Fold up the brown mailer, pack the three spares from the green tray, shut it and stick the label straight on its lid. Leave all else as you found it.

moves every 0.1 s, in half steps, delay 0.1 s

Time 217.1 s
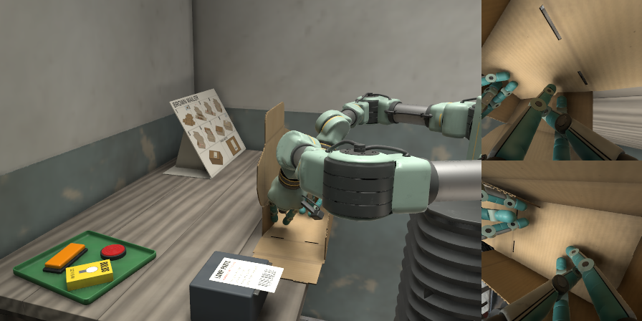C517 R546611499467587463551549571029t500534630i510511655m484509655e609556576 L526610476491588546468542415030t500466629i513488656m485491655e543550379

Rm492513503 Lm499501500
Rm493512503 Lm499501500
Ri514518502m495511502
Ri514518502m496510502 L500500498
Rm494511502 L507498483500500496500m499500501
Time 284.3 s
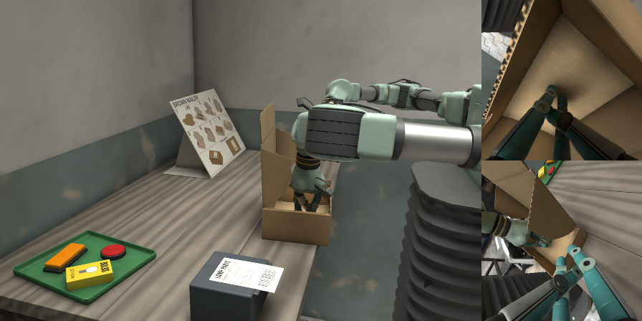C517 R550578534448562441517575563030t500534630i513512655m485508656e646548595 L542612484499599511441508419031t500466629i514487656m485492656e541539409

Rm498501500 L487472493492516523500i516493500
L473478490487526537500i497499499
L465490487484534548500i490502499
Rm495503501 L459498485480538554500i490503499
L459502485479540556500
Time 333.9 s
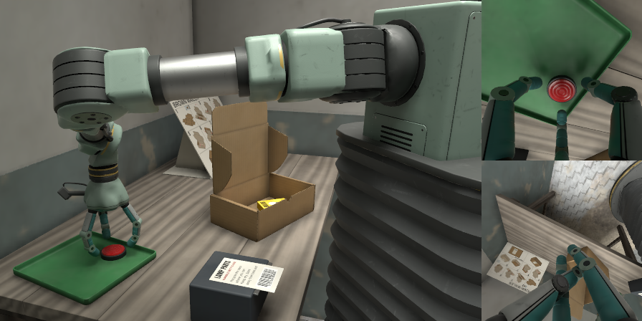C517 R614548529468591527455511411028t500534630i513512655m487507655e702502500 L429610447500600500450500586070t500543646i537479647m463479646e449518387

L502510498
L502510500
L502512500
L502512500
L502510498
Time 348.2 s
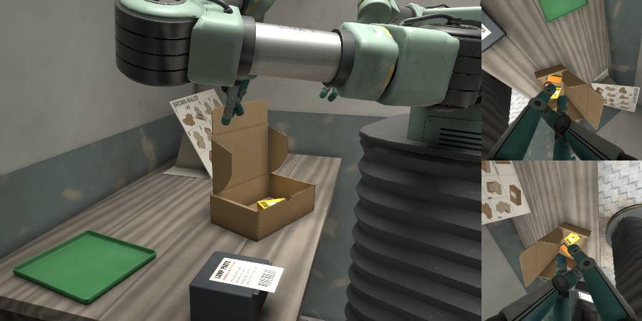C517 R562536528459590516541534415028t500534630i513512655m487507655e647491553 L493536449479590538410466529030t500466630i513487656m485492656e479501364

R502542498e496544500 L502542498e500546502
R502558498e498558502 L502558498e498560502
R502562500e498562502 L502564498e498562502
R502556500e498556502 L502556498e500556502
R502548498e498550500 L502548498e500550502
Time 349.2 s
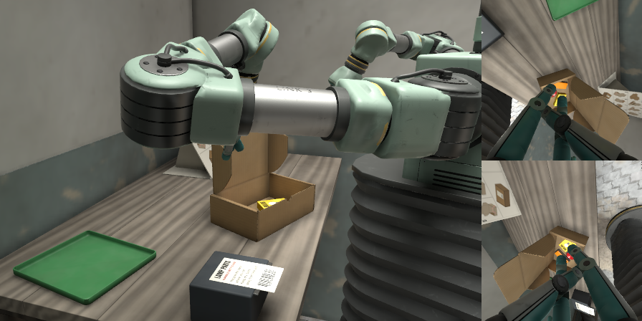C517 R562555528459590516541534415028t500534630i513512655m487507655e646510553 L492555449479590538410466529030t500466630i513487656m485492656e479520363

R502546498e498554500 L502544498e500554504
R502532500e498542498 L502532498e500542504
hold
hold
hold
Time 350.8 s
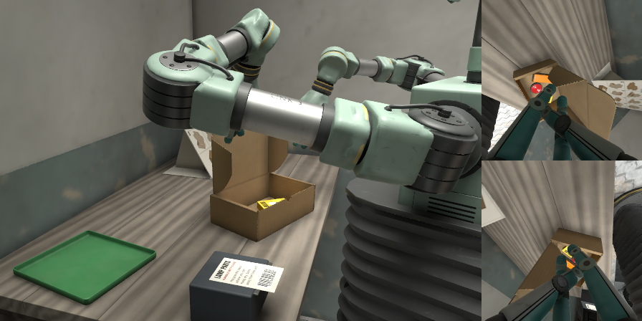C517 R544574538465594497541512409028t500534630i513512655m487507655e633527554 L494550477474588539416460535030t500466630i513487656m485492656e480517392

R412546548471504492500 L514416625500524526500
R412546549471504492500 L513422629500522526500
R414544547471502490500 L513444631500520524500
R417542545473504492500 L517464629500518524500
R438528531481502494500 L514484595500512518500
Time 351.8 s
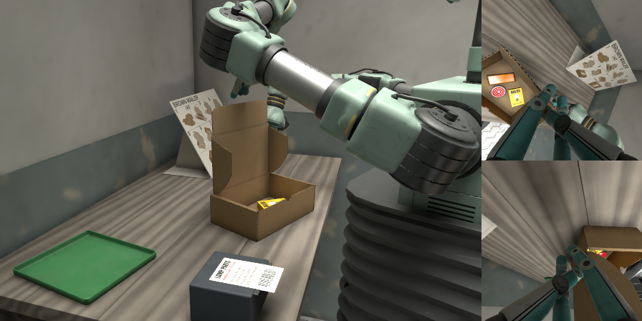C517 R518588552473591470537481409028t500534630i513512655m487507655e602536547 L498532516462581545438442552030t500466630i513487656m485492656e497501425

R500498498
hold
hold
hold
hold
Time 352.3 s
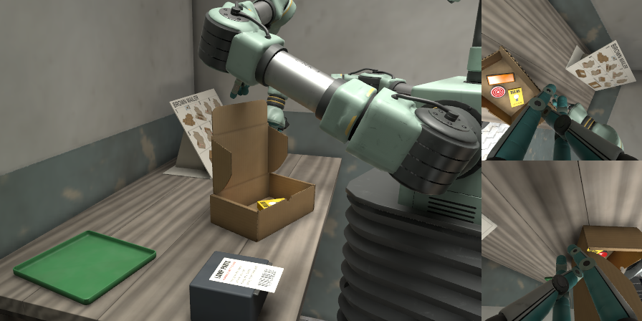C517 R518588552473591469537481409028t500534630i513512655m487507655e601536547 L498532516462581545438442552030t500466630i513487656m485492656e497502425

hold
R501498494 L501496494
hold
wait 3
L500510500
L498522504
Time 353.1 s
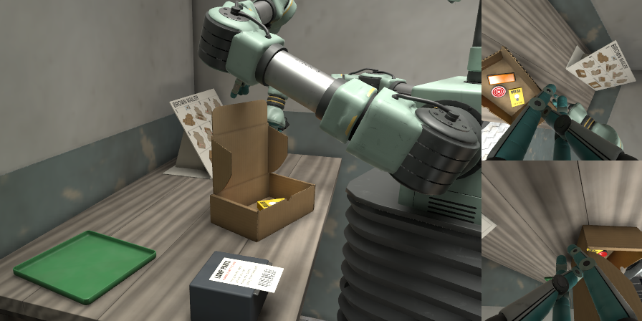C517 R518588552473591469537481409028t500534630i513512655m487507655e601536547 L498532515462581545438442552030t500466630i513487656m485492656e497501425

L497534506
L497536508
R500496496 L499530506
L498524504
L500514500
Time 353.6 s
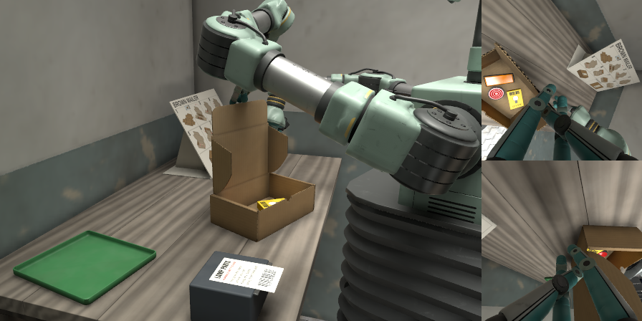C517 R518588552473591469537481409028t500534630i513512655m487507655e601536547 L497538517462581545438442552030t500466630i513487656m485492656e495505426

L500506498
hold
hold
L524500476502500502500
L548502454
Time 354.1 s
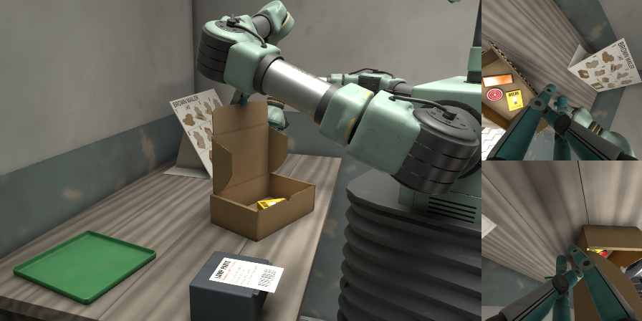C517 R518588552473591469537481409028t500534630i513512655m487507655e601536547 L497540518462581545438442552030t500466630i513488656m485492656e495507427

L569508434504502504500t500501501
L574514430504500504500
L574522430506500503500
L573526432504500504500i501498500
L571534434504500504500t500502501i501497500
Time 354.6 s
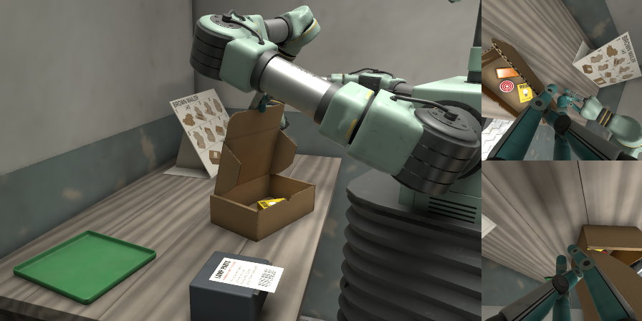C517 R518588552473591469537481409028t500534630i513512655m487507655e601536547 L511542506460578548439438550029t500466630i512490655m485492656e493505422

L567540436
L565548438t500501501i502495500
R497498490 L561556443498500496500t500500501
R473504462 L560562447496500494500i502495501
R446510426 L558564451493500491500t500501501i504494502
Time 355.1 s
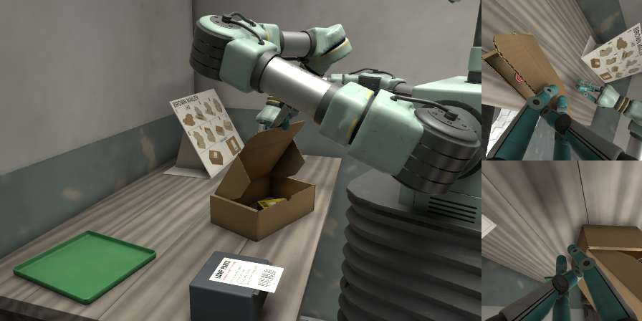C517 R518588552473591469537481409028t500534630i513512655m487507655e601536547 L524551493459577549440437550028t500466629i511490654m485492656e493505422

R421516398 L561566457491502487500t500501500
R414516389 L561566463489502483500t500502502i501496500
R412516387 L557572467486502481500i500495500
R419516390 L550576472485502483500
R440528411 L540582473485500485500i499496500
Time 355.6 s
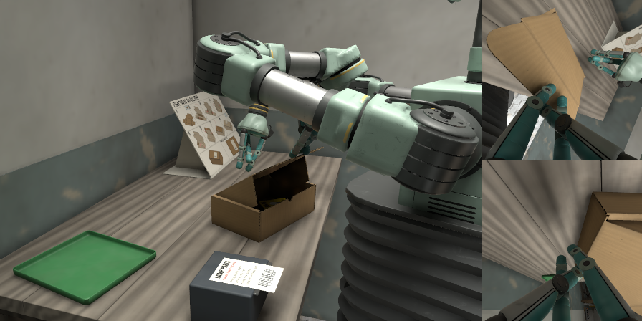C517 R502591532473591469538481409028t500534630i513512655m487507655e589538541 L536566486467584543435447554030t500467631i514487655m485492656e494512428

R469538436 L532582475485500487500t500499499i500496501e494574523
R491534467 L524574480487500489500i499497500e493572517
L519566484489500493500i499498500
L515560487494500495500
L513556489494500497500i500499500
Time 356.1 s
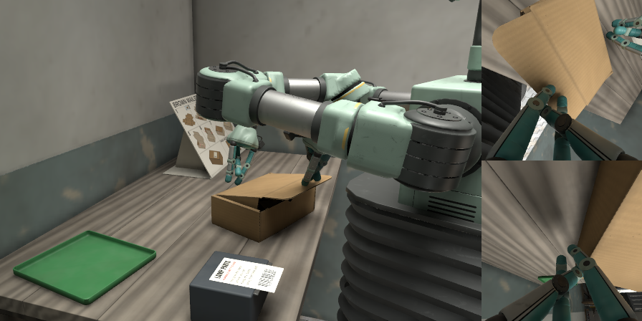C517 R496597522473591470537481409028t500534630i513512655m487507655e582542536 L542582481474590535431458559030t500466630i512486655m485492656e493525433

L509538491
L506520496498500498500i501499501
hold
Li501500501
Li503499500
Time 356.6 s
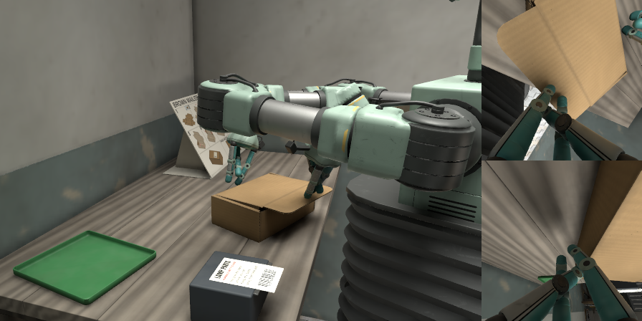C517 R496597522473591469537481409028t500534630i513512655m487507655e582542536 L543588480476591533431460560030t500466630i512486656m485492656e493531434

Li503499500
Li503500500
Li501501500
R502498498 L500498500
Li500501500
Li500501500
R502498498
hold
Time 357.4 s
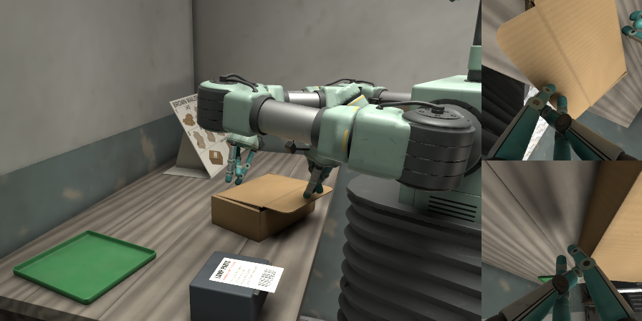C517 R496597522473591469537481409028t500534630i513512655m487507655e582542536 L543588480476591533430460560030t500466630i513488655m485492656e493531434

Li500501500
hold
R505498494 Li499501500
R513502487 Li499500500
R520506480500498500500
R524508480
R521510482
R513512489 Li500499500
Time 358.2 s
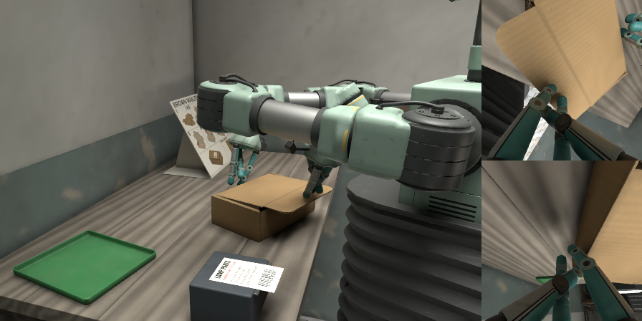C517 R498598520473591469538481410028t500534630i513512655m487507655e585543537 L543588480476591533430460560029t500466630i513489655m485492656e493531434

R505514494
R502516496
R502514496 Li500499500
Li500499500
Ri502502501
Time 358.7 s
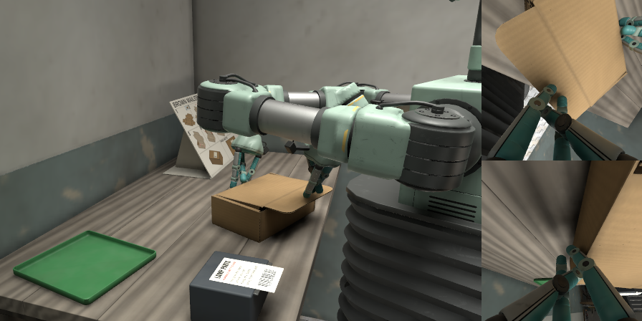C517 R499601519473591469538480410028t500535628i511511655m487507655e586544538 L543588480476591533430460560029t500466630i512488655m485492656e493531434

Rt500497503i501501500 Li501499500
hold
Rt500496504
Rt500497503 L502494500
Rt500496503 L498468504
Rt500496504 L497438508500498500500
Rt500495504 L491412513
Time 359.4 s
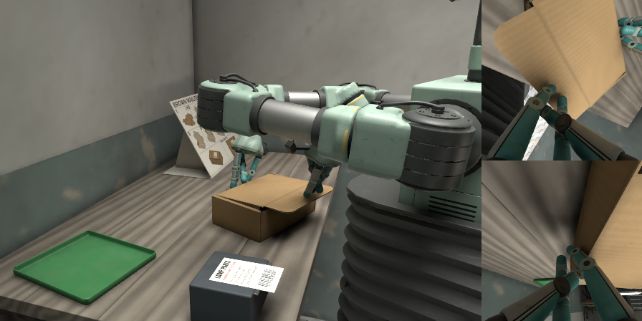C517 R499601519474591469538480410029t500536628i511511655m487507655e586545538 L543588481476591533430460560030t500466630i513487655m485492656e493531434

Rt500495505 L487404515500496500500
Rt500494506 L478402524
Rt500496504 L468404529
Rt500495505 L461402533498500498500
L459402536496502496500i500501500
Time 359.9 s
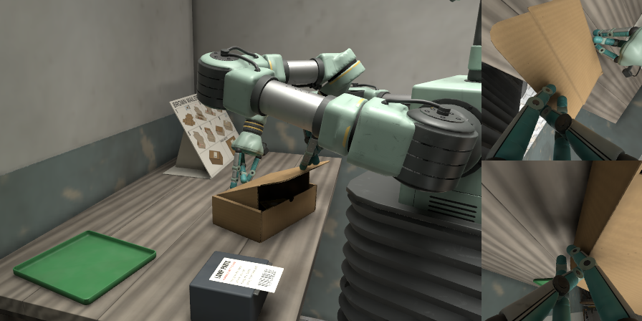C517 R499601519474591469538480410028t500535628i512511655m487507655e586545538 L540569485475591532429460559030t500466630i513487655m485492656e494518431

Rt500494505 L461402535492506497500
L464410531486516497500
Rt500494506 L477436518478546506500
Rt500495504 L491464507473578514500
Rt500495505 L500488496472604522500
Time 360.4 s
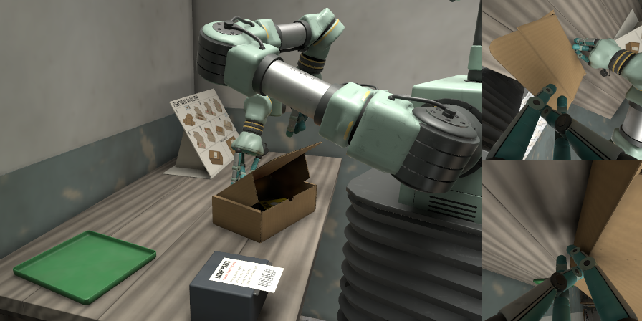C517 R499601519474591469538480410028t500535629i512511655m487507655e586545538 L532551491479594527434466567030t500466630i513488655m485492656e495506427

L505496492472614524500
Rt500494506 L505500490472616522500e505482492
Rt500493506i501502501 L507502487472618522500e505484494
Ri501502501 L507504487472618520500e504488496
Rt500492506i501503501 L507504485474620520500
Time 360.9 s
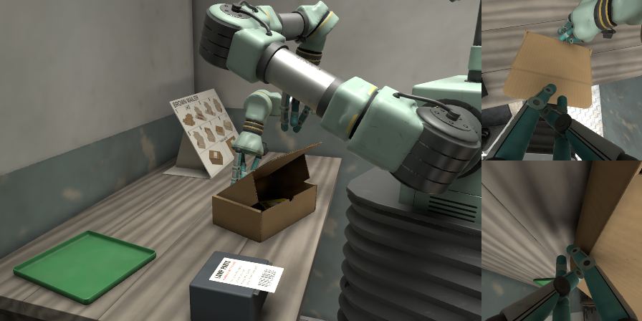C517 R499601519474591469538480410029t500535629i512511655m487507655e586545538 L532550490483596522505479598030t500466630i513488655m485492656e497500425

Rt500492507i500501500 L507508485473620518500
Rt500494505i499499500 L507510487475620516500
Rt500494506i502500500 L507512487475620514500
Rt500492507i500499500 L507514489475620514500
Ri499499499 L507518487477620512500
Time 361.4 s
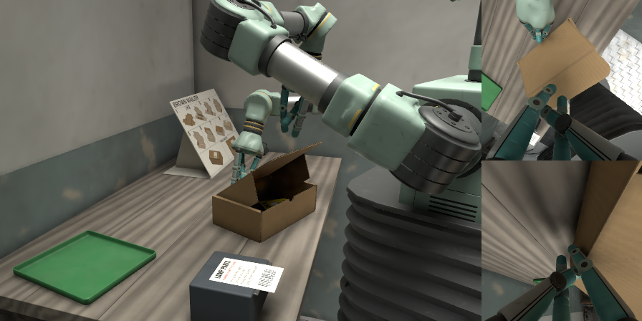C517 R499601519474591468538480410029t500534629i514513656m487507655e586545538 L534552488487598516579501561030t500466630i513488655m485492656e498497423

Rt500494506i499499499 L507518487477620512500
Ri502501500 L507520487479620508500
Rt500493506i502501500 L509520485481620508500
Rt500493506 L513528483482618505500
L516530481484608505500
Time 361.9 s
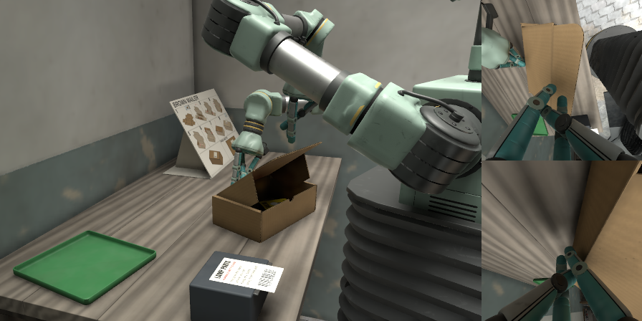C517 R499601519474591468538480410025t500534629i508509654m487507655e586545538 L535556486490599510597512480030t500466630i513488655m485492656e499495424

Rt500491508 L513524483488576503500
hold
L504502496498514500500
hold
hold
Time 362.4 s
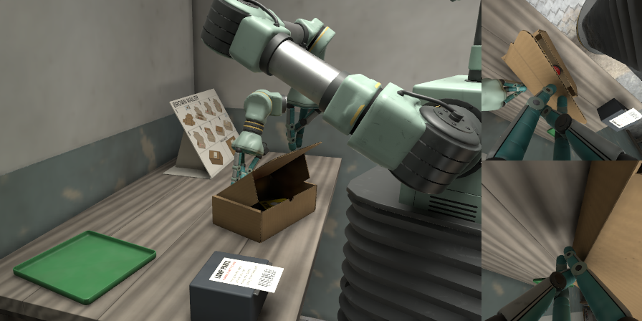C517 R499601519474591468538480410024t500533630i507508654m487507655e586545538 L537561483492599507575510435030t500466630i513488655m485492656e499496424

L500498498
L507510491498500498500
L522528478496500496500
L534550469496500494500e487542515
L541562464496498494500e483552517
Rt500491508 L539568465493498493500
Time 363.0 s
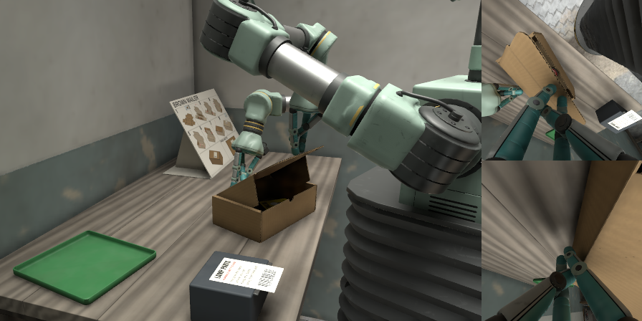C517 R499601519474591468538480410024t500533630i507508654m487507655e586545538 L540565481494600505575508435030t500466630i513488655m485492656e498499425

L537570465493498493500
Rt500491507 L533572467493500491500
Rt500493506 L532574471493500493500
L528578476493500493500
Rt500493506 L524580480493500493500
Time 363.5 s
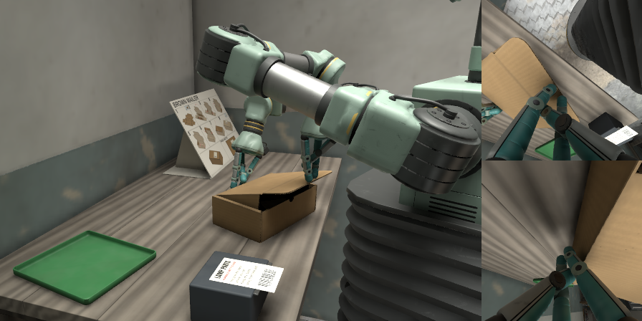C517 R499601519474591468538480410023t500533629i507508654m487507655e586545538 L547579474499600501576502435030t500466630i513488655m485492656e495510429

Rt500494505 L517582485
Rt500495505 L513578487
Rt500495505 L507572491502500502500
Rt500497503 L502564498507500507500i500499500
Rt500498502 L494558502513500515500
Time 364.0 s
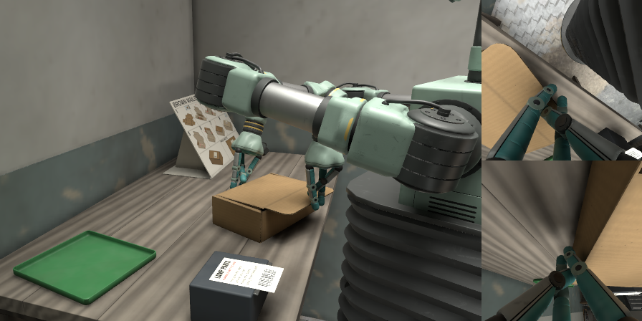C517 R499601519474591468538480410024t500534629i507508654m487507655e586545538 L551596471502600498576497435029t500466630i513489655m485492656e494522433

Rt500499501 L489554507518500523500
Rt500499501 L483550513524500528500
Rt500500501 L475546518531500536500i500496501
Rt500501500 L474526522531500536500i500495501
Rt500502498 L476498520527500530500
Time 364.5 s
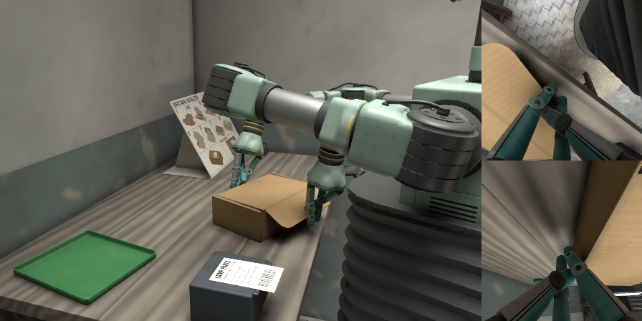C517 R499601519473591469538480410024t500534628i507508654m487507655e586545538 L549607473487599511575517436029t500466630i512490655m485492656e497525438

Rt500503497 L478470520520498522500i500493500
R503502494502498500500 L479452518513498515500i498493500
Rt500503496 L479444516511498511500i499491500
Rt500504496 L479442516i501490501
L477442518506500505500i501490501
